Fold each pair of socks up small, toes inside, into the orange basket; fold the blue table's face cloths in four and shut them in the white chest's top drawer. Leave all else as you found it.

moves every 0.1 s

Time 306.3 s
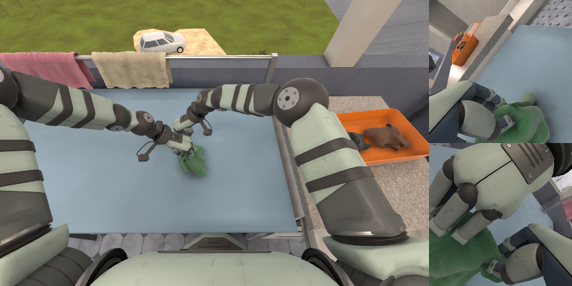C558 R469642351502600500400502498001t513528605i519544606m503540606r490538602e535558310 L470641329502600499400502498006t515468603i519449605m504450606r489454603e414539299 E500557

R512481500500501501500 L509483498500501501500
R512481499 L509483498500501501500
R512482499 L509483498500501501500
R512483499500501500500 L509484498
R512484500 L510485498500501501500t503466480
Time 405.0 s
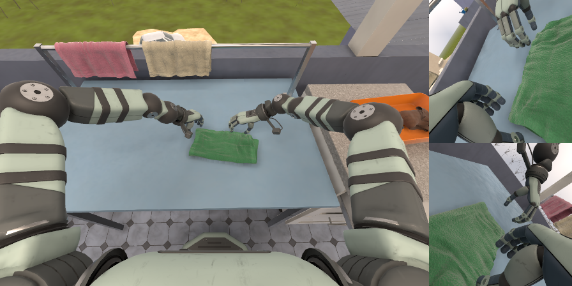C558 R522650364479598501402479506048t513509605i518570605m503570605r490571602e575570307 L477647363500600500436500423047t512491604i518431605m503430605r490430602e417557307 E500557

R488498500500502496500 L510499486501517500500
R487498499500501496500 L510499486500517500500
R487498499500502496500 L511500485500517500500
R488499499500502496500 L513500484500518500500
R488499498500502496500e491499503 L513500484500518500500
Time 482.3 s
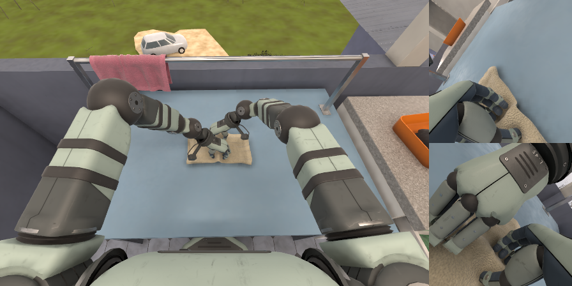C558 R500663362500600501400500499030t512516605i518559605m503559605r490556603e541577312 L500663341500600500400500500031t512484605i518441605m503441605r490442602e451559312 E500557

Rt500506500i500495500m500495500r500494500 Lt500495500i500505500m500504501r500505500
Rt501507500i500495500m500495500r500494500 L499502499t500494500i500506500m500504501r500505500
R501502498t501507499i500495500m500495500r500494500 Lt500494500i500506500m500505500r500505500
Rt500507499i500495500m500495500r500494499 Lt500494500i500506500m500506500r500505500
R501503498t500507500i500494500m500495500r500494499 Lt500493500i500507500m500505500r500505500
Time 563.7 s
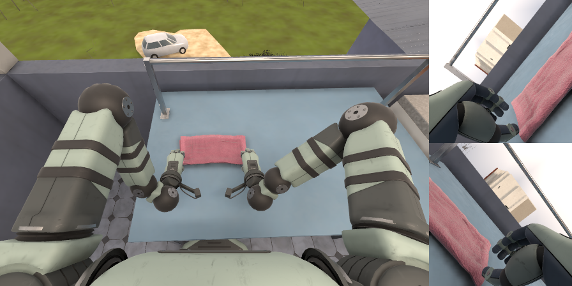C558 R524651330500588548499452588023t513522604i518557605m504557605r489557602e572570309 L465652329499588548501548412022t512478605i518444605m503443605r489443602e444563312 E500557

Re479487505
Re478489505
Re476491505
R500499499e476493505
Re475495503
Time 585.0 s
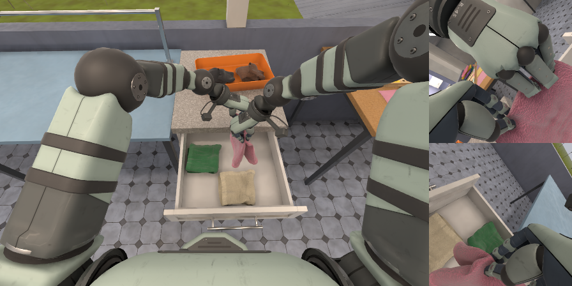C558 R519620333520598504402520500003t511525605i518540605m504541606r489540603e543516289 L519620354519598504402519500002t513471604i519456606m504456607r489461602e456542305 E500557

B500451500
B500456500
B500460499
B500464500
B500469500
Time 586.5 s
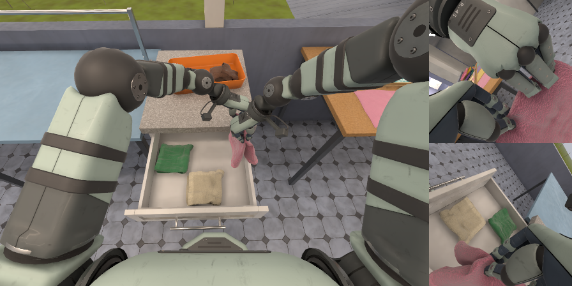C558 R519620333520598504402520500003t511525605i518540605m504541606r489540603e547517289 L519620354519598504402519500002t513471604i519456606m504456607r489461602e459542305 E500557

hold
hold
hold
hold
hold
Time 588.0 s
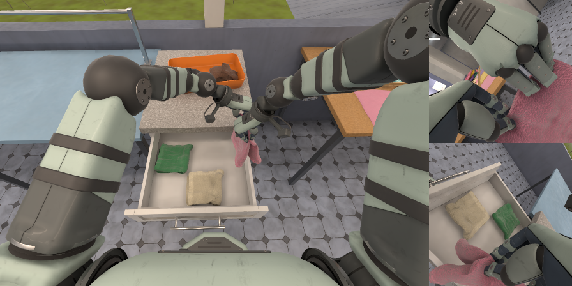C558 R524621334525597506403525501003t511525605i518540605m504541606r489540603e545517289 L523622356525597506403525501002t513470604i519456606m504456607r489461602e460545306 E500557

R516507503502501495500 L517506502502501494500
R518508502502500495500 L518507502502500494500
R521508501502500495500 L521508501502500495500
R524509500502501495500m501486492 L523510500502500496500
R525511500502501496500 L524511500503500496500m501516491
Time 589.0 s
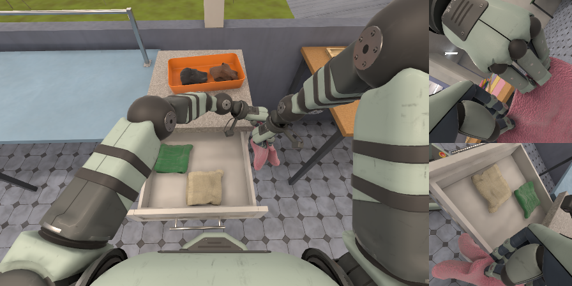C558 R541635336541590512409540505003t511525605i518540605m503541606r489540603e544522294 L541636357541591512409540505002t512470604i518455606m503456607r489461602e465567309 E500557

R490523499503501495500 L490523500503500495500
R489522500503500496500 L488522499503501495500
R487519500503500497500 L486519499503501497500
R486516499 L485516499502500498500
R484514498502500499500e494512507 L484513499
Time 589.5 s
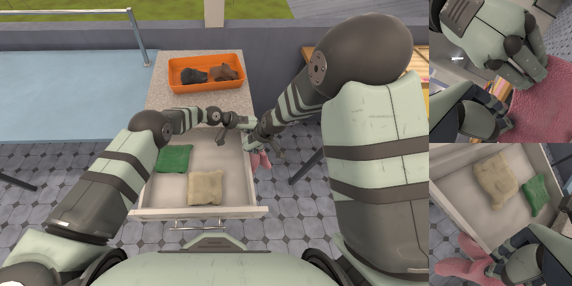C558 R536646337546587516411545507003t511525605i518539605m503541606r489540603e536530298 L535647358546587516411546507002t512470604i518455606m503455607r489461602e461578310 E500557

R483511499502501499500e499510506 L483511499501500499500
R482509499e497509505 L483509499502501499500
R482508499501500499500e496509505 L482509498
R483507499501500499500e498508505 L482506498501500499500
R485505499501500499500e497507503 L485504498501500499500
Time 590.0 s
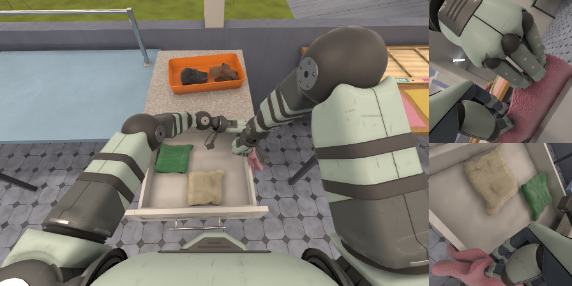C558 R527651337547586517412547509003t511525605i518539605m503541606r489540603e535534301 L526652358548586517412547509002t512470604i518455606m503455607r489461602e456582310 E500557

R491502499e497505502 L491502499
hold
hold
R500499498
hold
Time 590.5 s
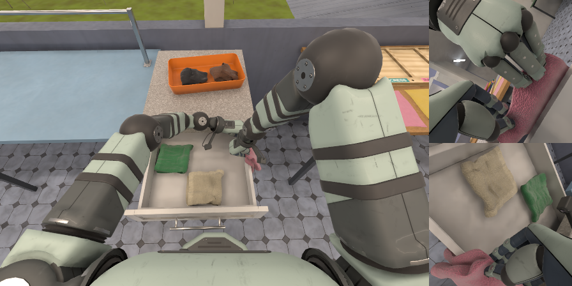C558 R525652337548586517412547509003t511525605i518539605m503541606r489540603e534534301 L525652358548586517412547509002t512470604i518455606m503455607r489461602e454582311 E500557

hold
hold
hold
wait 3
R496502499 L496501498
R493505499501500500500e502507504 L492504498501500500500
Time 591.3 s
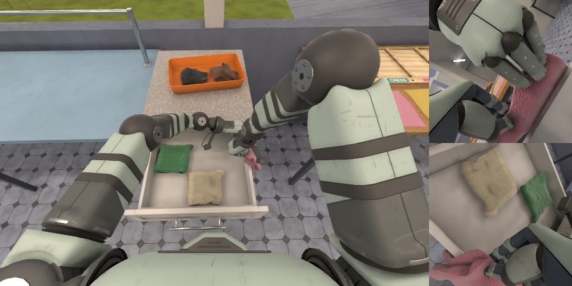C558 R524652337548586518412547509003t511525605i518539605m503541606r489540603e533535301 L524653358548586517412547509002t512470604i518455606m503455607r489461602e454582311 E500557

R490506499e503508505 L490506498
R489506499e501509505 L489506498
R489507499501500500500 L489507498501500500500
R488508499 L488508498
R487509499501500500500e497512505 L487508499
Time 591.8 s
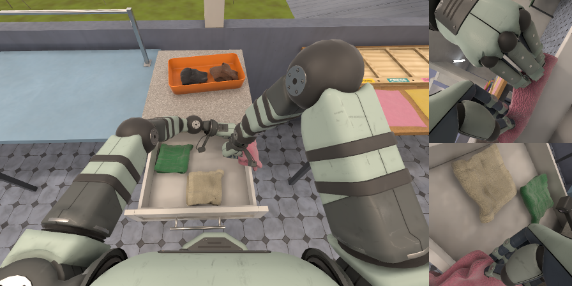C558 R518656337548586519412547509003t511525605i518539605m503541606r489540603e533538303 L518657358548586519412547510002t512470604i518455606m503455607r489461602e451585311 E500557

R486510499e502514507 L486508499501500500500
R486510499501500500500e499514506 L486510498
R486510499e498513505 L486511498501500500500
R486511499501500500500e499516506 L486510499
R486511499502501500500e498515505 L486510499501500500500
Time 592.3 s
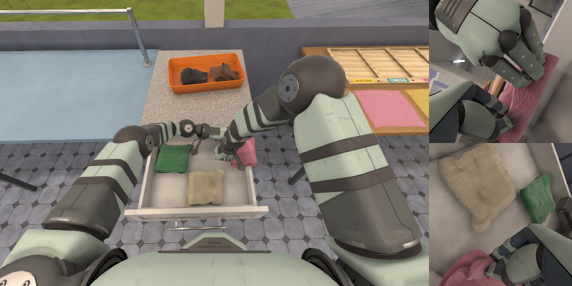C558 R511662337548586520412547510003t511525605i518539605m503541606r489540603e533545306 L510663359548586520412547510002t512470604i518455606m503455607r489461602e447591310 E500557

R486511499e497517505 L486511499501499500500
R486511499501500499500e497518505 L486511498
R487512499e495518504 L486511498501500500500
R487512499500500499500e496519504 L487511499
R487511499501501499500e496520504 L488510499
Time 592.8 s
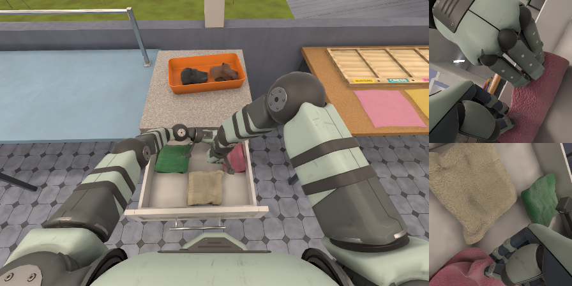C558 R503669338549585521413548511003t511525605i518539604m503541606r489540603e531554308 L503670359548585521412547511002t512470604i518455606m503455607r489461602e443600306 E500557

R488511499501501498500e494518502 L488510499
R489510499e494518502 L489509498
R489510499e497518502 L489509498501500500500
R490509499500500499500e496516501 L489507499
R490508499e494515500 L490507498
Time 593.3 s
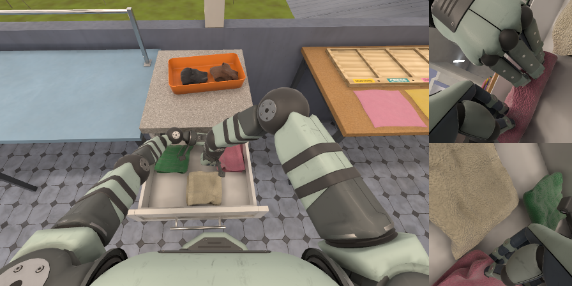C558 R497674338551584521414550512002t511525605i518539604m503541606r489540603e528562309 L497675359548585521412547511002t512470604i518455606m503455607r489461602e440611301 E500557

R491506499501500499500e495513500 L491505498
R492506498e496512500 L493505498
R496503499500501499500e499509500 L497501498
hold
R501499499
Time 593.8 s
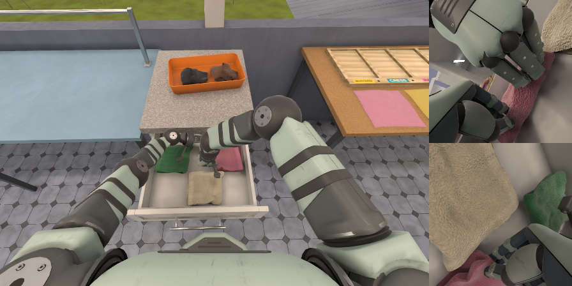C558 R495677338552583520415551512002t511525605i518539604m503541606r489540603e527567309 L494677359548585521412547511002t512470604i518455606m503455607r489461602e439613299 E500557

L501499498
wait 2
Rt507543477 Lt505463479m502516491
Rt506535485i498487493m501493495r500503500 Lt504472487i497519491m501509494r500496501
Rt503514495i500504499m500507499r500509500 Lt501492497i499502498m501496498r500488501
Rt502498499i500515501m500514500r500517501 Lt500507500i499489500m501488500r500483501
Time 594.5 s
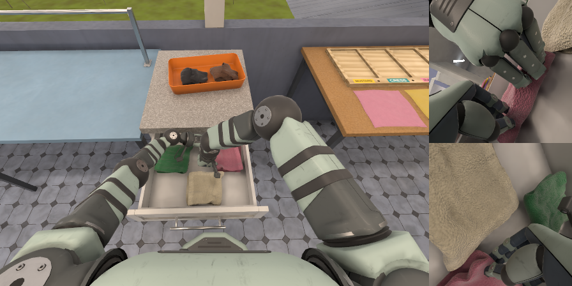C558 R495677338552583520415551512004t511526605i518542605m503544606r489544603e527567309 L494677359548585521412547511003t513469604i519454607m502453607r489457603e439613299 E500557

Rt502496499i499517501m500513499r501513499 Lt500509500i499489498m501489498r501489500
Rt502494500i499514500m500511499 Lt500510500i499490498m501492498r501492499
Ri500506499m500505499 Lt500505501i499495499m500497499
Rt500499500i500500499m500501500 Lt500501500i500499500m500499500
Ri500498500 Lt500499500m500501500
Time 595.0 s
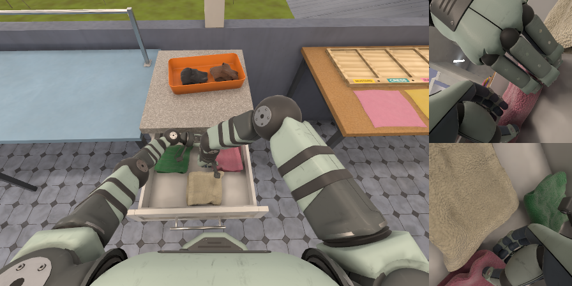C558 R495677338552583520415551512023t513522604i517557605m503558605r490557602e527567309 L494677359548585521412547511024t513479604i518442605m503442605r490443602e440613299 E500557

Rt500502500i500501500m500501500r500499500
R500499499t501508499i500499500m501500500r500497500 L500498497m500501500
R498498499500499500500t501513497i500496499m500498499 L498496497
R496496499t501514496i500493499m500497499 L495495498
R493496499t501509497i500495499m500497499r500499500 L492495498
R491497499t500502500i500499500m500498500r500498500e497505499 L491496497
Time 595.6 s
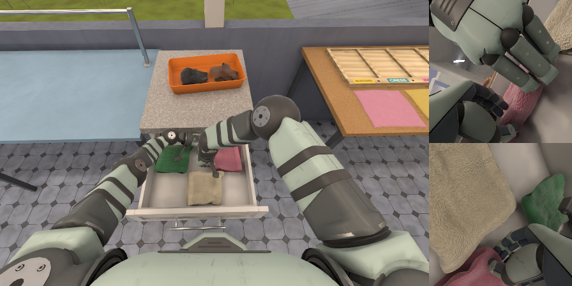C558 R493676338552583521415551512006t514535601i517553604m503555604r490554602e526567308 L492676359548585521412547511023t512478604i518443605m503443605r490443602e438612299 E500557

R489497498t500497501e499507500 L490496497
R489496499t499496502i500501501m500500501 L489494498
R489494499500500501500t499496502r500498500 L488493498
R490493498t500496501i500501500 L489492497
R492492498500500501500t500491501i500503500m500502500r500505500 L493491496
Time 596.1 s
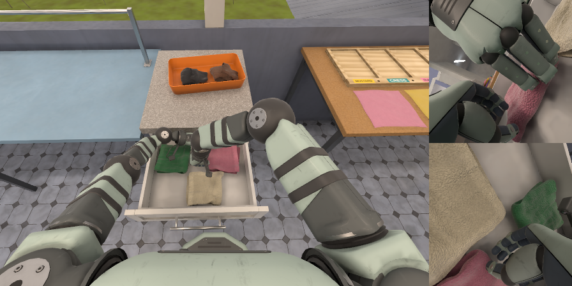C558 R487674338552583521414550512012t513530603i517554605m503555605r490551602e524568307 L486674359548585521412547511023t512478604i518443605m503443605r490443602e434611300 E500557

R494491498500500502500 L495490496499500501500
R495490498500499503500 L497489496499500502500e495479511
R497489498499499503500 L496488495499499502500e495471514
R498488498 L496487496499499502500
R498489497499500502500 L497487496499500502500
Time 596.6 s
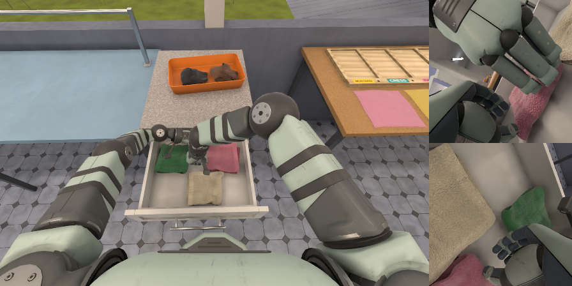C558 R484669337548585520412547510022t513523604i517557605m503557605r490557602e525564307 L483669359545587521411544509023t512478604i518443605m503443605r490443602e431599306 E500557

R498489497 L499488496500500502500
R500490498500500502500 L500490496500500502500
L501493497
hold
hold
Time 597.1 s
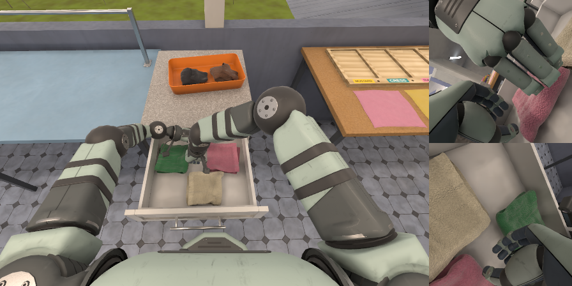C558 R483665337546586520411545510022t513523604i517557605m503557605r490557602e526561308 L482666358543588520410542509023t512478604i518443605m503443605r490443602e432590309 E500557

R500499499
hold
hold
R502499499 L502499498
hold
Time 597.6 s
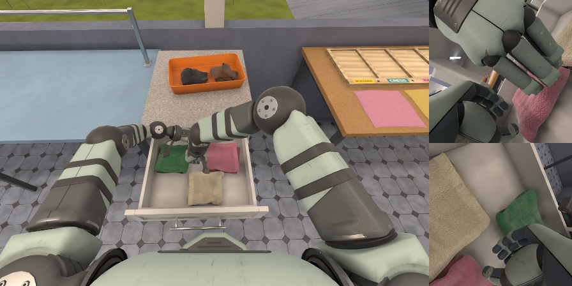C558 R483665337546586520411545510022t513523604i517557605m503557605r490557602e526561308 L483666358543588520410542509023t512478604i518443605m503443605r490443602e432591309 E500557

L502498497
hold
hold
L501499499
R502495499499500502500 L499495498500500501500t500497500i500502500m500503500r500503500
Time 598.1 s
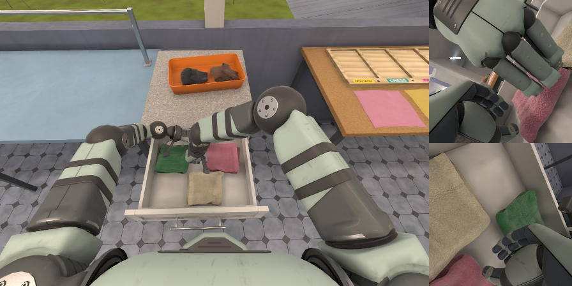C558 R483665337546587520411545510022t513523604i517557605m503557605r490557602e526561308 L483666358543588520410542509022t512478604i518443605m503443605r490443602e432590309 E500557

R504489498497500504500 L495487495500499503500t500496500i500504500m500505500r500505500
R507484498495501506500 L491479493500499505500t500496500m500505500
R508481497494501508500 L489476491500500506500t500496500i500504500m500505500r500505500
R510479497494501509500 L487476489500500507500t500496500i500504500m500505500r500505500
R511478496493501509500e534491503 L485477488500500507500t500496500i500504500m500505500r500505500
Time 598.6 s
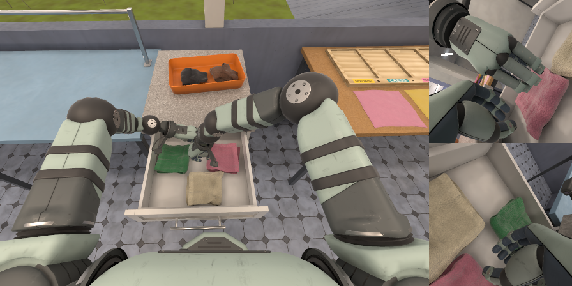C558 R486656335534593511406534507022t513523604i517557605m503557605r490557602e537555309 L476655354534592521406533508009t513472604i518449605m503451605r490451602e434571312 E500557

R513477495492501510500e537493502 L483478487500499508500t500496500i500504500m500505500r500505500
R515477494492502511500e539493500 L482481485500500508500t500496500i500504500m500505500r500505500
R518476494494503511500e540493498 L480484483500499508500t500496500i500504500m500505500r500505500
R520476493496505510500 L478488481500498508500t500496500i500504500
R523476493499507509500 L475491479500498508500t500496500i500505500e506479495
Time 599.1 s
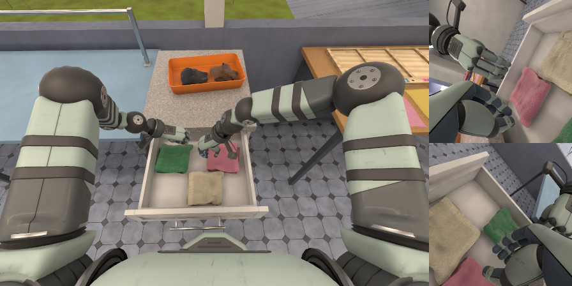C558 R494644332516599499402516510022t513523604i517557605m503557605r490557602e559550308 L465647346520596522402520506000t513466604i518455605m503458605r490457602e437552310 E500557

R528477493501508509500 L472492477501498507500t500498500i500503500e505482495
R532477494502509509500 L471492475501498507500t501490497i499505498m500503499e502482494
R536477495502509509500 L471493473500497508500t503477489i499512494m500507496
R537478494501509509500 L473495471500497508500t503474487i499514493m501508496
R538479495501509509500 L475496470501498507500t502484493i499510496m501504498
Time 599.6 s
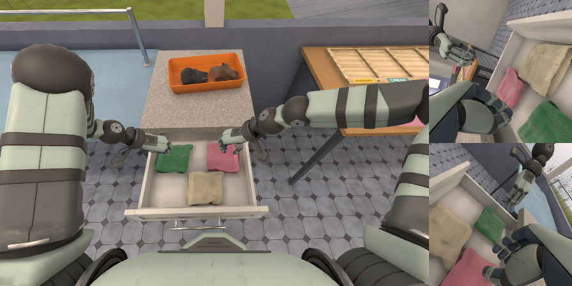C558 R511632330499600501404499527022t513523604i517557605m503557605r490557602e585545298 L449643332506597524400506501000t512459603i517456605m504460605r490458602e438542307 E500557

R537481495502509508500 L479498469501498506500t501496498i499504498m500501499
R536482495503510508500 L483499468500498505500t500502500i501502499m499499500
R534483494503510508500 L486501468500499503500
R533485495503511507500 L488503469t500502500i500502500e485498498
R531487496503511506500 L490505469e480498497
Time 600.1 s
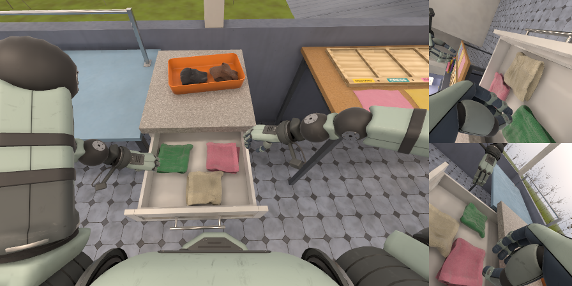C558 R529623328485599508412483544022t513523604i517557605m503557605r490557602e607548278 L441644316500597525400500499000t513462603i519455606m503459605r490458602e435538305 E500557

R530488496503510505500 L491506470e483502499
R528489496503509505500 L493507471e486506501
R527489496503509505500 L496507472
R525491497502508504500 L497507474
R522493497502507504500 L498507476
